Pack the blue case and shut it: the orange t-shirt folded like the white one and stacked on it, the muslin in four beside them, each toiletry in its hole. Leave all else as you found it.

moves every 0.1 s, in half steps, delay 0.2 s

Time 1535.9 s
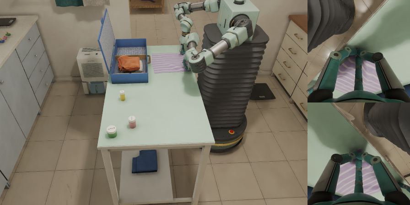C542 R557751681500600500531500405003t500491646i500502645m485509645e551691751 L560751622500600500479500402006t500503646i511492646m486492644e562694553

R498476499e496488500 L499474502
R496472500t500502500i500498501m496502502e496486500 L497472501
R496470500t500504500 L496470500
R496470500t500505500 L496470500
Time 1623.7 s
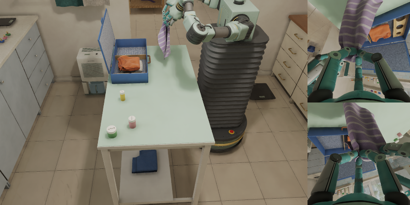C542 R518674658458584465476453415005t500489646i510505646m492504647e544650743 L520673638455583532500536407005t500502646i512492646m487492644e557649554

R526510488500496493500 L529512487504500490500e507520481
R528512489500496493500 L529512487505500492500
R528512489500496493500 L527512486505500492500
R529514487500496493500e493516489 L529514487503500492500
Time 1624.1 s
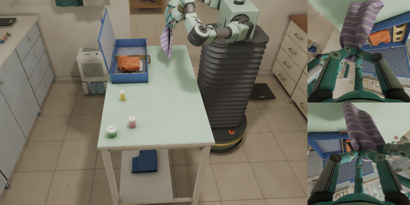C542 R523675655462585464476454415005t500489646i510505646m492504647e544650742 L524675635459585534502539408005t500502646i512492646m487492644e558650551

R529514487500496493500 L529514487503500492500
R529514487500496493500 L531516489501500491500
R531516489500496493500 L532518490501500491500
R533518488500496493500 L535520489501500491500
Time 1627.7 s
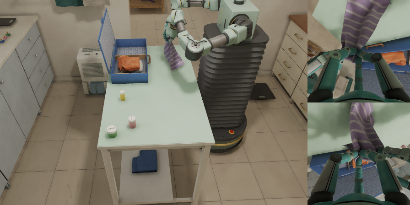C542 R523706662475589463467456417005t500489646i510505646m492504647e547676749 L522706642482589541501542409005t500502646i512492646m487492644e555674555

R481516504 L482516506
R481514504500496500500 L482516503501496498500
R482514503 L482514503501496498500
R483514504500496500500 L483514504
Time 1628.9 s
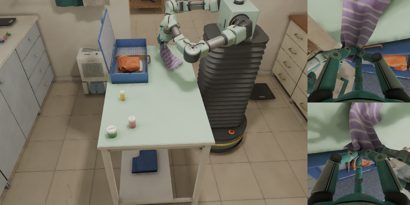C542 R514715663478589461471456415005t500489646i510505646m492504647e548685749 L513714644483590541507542410005t500502646i512492646m487492644e554681560

R490508501 L490508501501498498500
R494506501
L498502499500498500500
hold
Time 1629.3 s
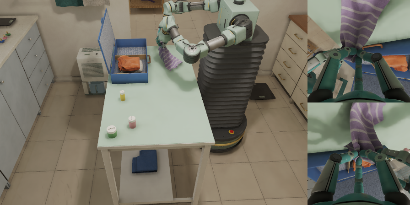C542 R511717664479590461472457414005t500489646i510505646m492504647e548686748 L511716644483590541508543410005t500502646i512492646m487492644e554683561

hold
hold
hold
hold
L502498501
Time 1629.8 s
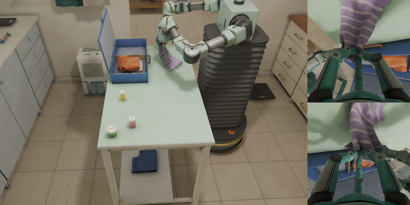C542 R511717664479590461472457414005t500489646i510505646m492504647e548686748 L510716644483590541508542410005t500502646i512492646m487492644e554683561

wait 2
R501496491500498500500 L501496491
R499494483500496500500 L502496482500498500500
R498494473500494500500 L501494472500496500500
R498494466500494500500 L502494466500494500500
R498494461500494500500 L503494462500494500500
R498494458500494500500 L503492457500492500500
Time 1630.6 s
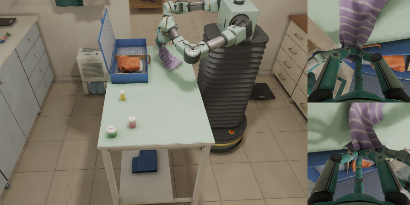C542 R511717662480590461473457414005t500489646i510505646m492504647e547686746 L510716642482590540509542410005t500502646i512492646m487492644e554683560

R496494453499492502500 L502492454500492500500
R496494450499492502500e484506450 L502494452500492500500
R495494447499492502500e484508446 L501494449500492500500
R496494446500492500500 L502496444500492500500
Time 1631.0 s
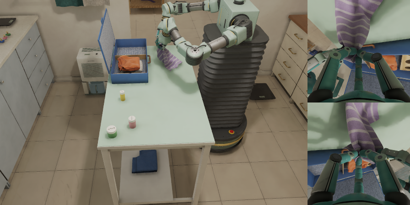C542 R510716655481590460477457413005t500489646i510505646m492504647e545686740 L510715635481590540513542410005t500502646i512492646m487492644e557682555

R497496444500492500500 L502496444500492500500
R497496444 L502496444500494500500
R497496444500494500500 L502496444503494499500
R496496446499494502500 L502496444503494499500
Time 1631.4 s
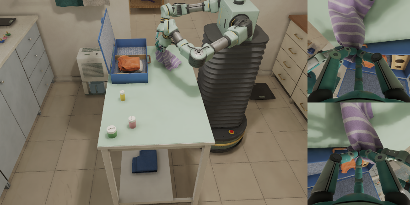C542 R509716646483590459481456412005t500489646i510505646m492504647e542686732 L510715627479590539517543411005t500502646i512492646m487492644e561682548

R498498447499494502500 L502498444
R497498448 L502498447502496501500
R497498451500496500500 L502498452502496501500
R498496454500496500500 L500496455502496501500
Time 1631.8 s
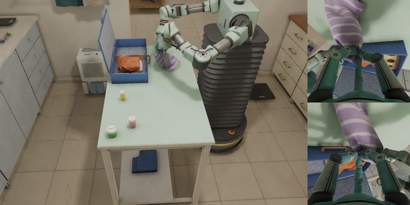C542 R508716637484590459484456411005t500489646i510505646m492504647e540686724 L510715617478589539520544412005t500502646i512492646m487492644e566682542

R499496460500496500500 L500496458502496501500
R500496462499496502500 L500496462502496501500
R501498468499496502500 L502498466
R501498472e499504464 L503498473501496498500
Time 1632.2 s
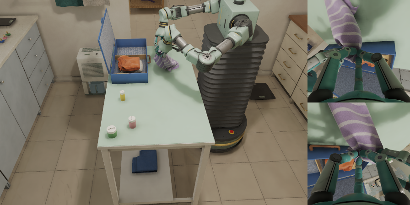C542 R507716629486590459486457411005t500489646i510505646m492504647e539685716 L509715609477589540522545413005t500502646i512492646m487492644e570682537

Re501506472
L503496492
R503496499
R502496501
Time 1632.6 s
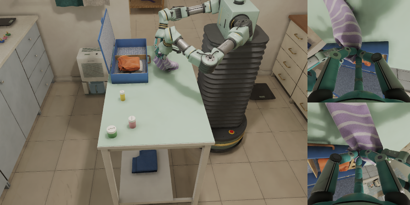C542 R507716624486590458487456411005t500489646i510505646m492504647e539685711 L509715604476588540524545414005t500502646i512492646m487492644e573682535

hold
hold
hold
hold
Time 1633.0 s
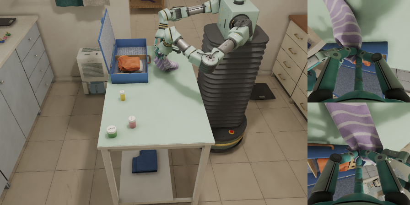C542 R507716623486590458488456411005t500489646i510505646m492504647e539685711 L509715604476588540524545414005t500502646i512492646m487492644e573682534

R502496504 L501498506
hold
hold
R502498504
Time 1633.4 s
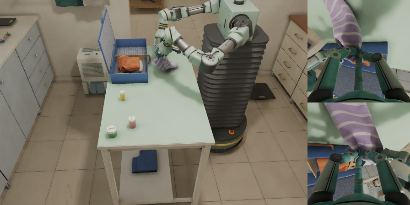C542 R507716623486590458488456411005t500489646i510505646m492504647e539685710 L509715604476588540524545414005t500502646i512492646m487492644e573682534

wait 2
Lt500497497i494505496m503502498
L503496499t500513501i505499500m494497501
Lt500528502i517491501m483491502
Lt500530501i520488501m480489502
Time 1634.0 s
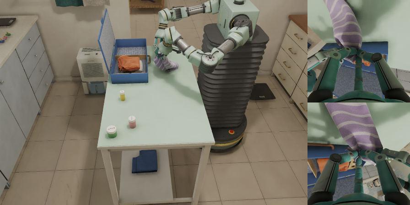C542 R507716623486590458488456411005t500489646i510505646m492504647e539685711 L509715604476588540524545414005t500502646i512492646m487492644e573682535

L503496499t500523500i516490501
hold
L503496499
L503498499
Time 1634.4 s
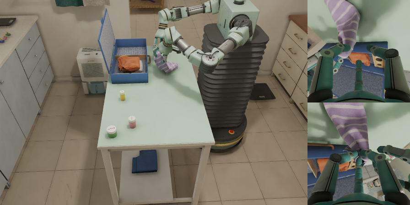C542 R507716623486590458488456411005t500489646i510505646m492504647e539685711 L509715604476588540524545414052t500533647i529483647m470483646e573682534

L501498498
L501498498
L503496499
L503496499
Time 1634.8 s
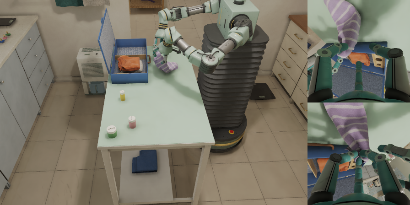C542 R507716623486590458488456411005t500489646i510505646m492504647e539685711 L509715603476588540524545414060t500538647i532481647m467481646e573682534

hold
hold
hold
hold
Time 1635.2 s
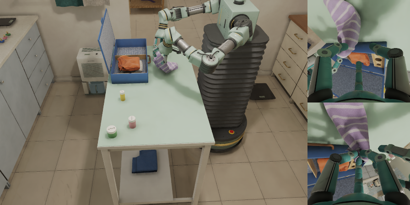C542 R507716623486590458488456411005t500489646i510505646m492504647e539685711 L509715603476588540524545414060t500538647i532481647m467481646e574682534

hold
hold
hold
hold
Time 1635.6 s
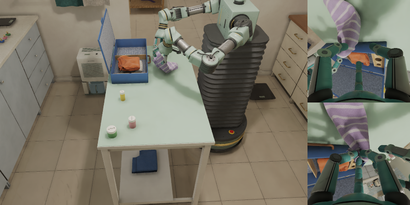C542 R507716623486590458488456411005t500489646i510505646m492504647e539685711 L509715603476588540524545414060t500538647i532481647m467481646e574682534

hold
L504498498504496498500
L503498492509492494500
L503498488511488490500
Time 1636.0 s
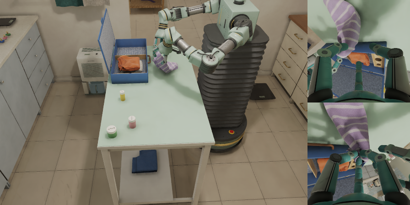C542 R507716623486590458488456411005t500489646i510505646m492504647e539685711 L509715603476588540524545414060t500538647i532481647m467481646e574682534

L502498485515484488500
L503498483516482486500
L503498483517480485500
L504500482518480483500
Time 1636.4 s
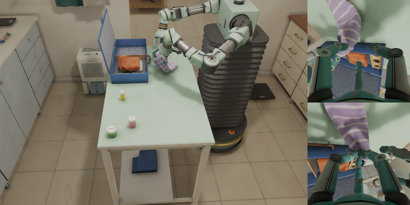C542 R507716623486590458488456411005t500489646i510505646m492504647e539685711 L509715601478587543531549418060t500538647i532481647m467481646e575682533

L504500482519478481500
L504502482520478479500
L503502480522476480500
L504504482523474479500
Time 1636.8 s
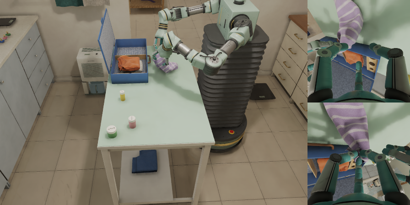C542 R507716623486590458488456411005t500489646i510505646m492504647e539685711 L510715598481585550544553428060t500538647i532481647m467481646e578682531

L504504482523472479500
L504506486524472477500
L505506489526472476500
L505506492526472474500
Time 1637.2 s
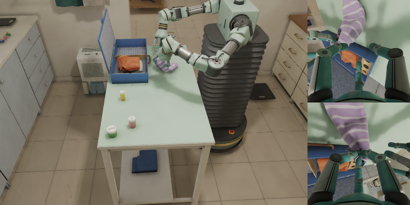C542 R507716623486590458488456411005t500489646i510505646m492504647e539685711 L510716595483580557560554442060t500538647i532481647m467481646e581683528

L504508493522472472500
L502508497522474469500
L504510498521474466500
L506512499521474466500
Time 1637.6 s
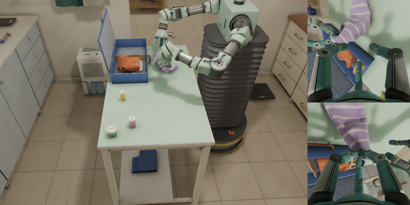C542 R507716623486590458488456411005t500489646i510505646m492504647e539685711 L510717593484574566576551460060t500538647i532481647m467481646e584685527

L506514499521474466500
L506518499521476466500
L506518499521476466500
L506520499518476467500
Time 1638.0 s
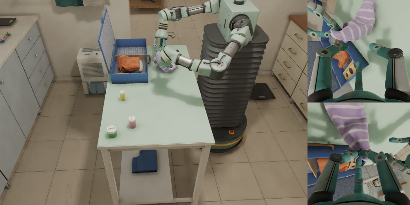C542 R506716623486590458488456411005t500489646i510505646m492504647e539685711 L511720592488568572589539478060t500538647i532481647m467481646e584686527

L506520499517478468500
L506520499517478468500
L506522501518478471500
L506522501518478471500
